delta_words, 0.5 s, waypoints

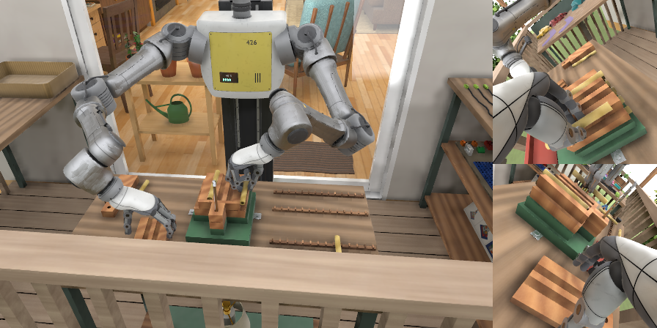R -274 704 718, 0 100 0, 100 0 0, 96, tips 9 -5 134, 25 107 135, 7 107 135, -11 107 131. L -19 629 797, -4 100 2, 99 5 -10, 9, tips 16 -38 135, 26 -63 136, 7 -64 135, -11 -46 60. Base. Camera 1574, -1 57 82, 100 3 0

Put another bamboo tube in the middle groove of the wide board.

R right 0 open 1t500499500i500500500m500500500r500500500 L left 63 up 11 away 48 tipaway 1 tipleft 1 close 9t500487496i499506498m500505498r500501500 B500500500
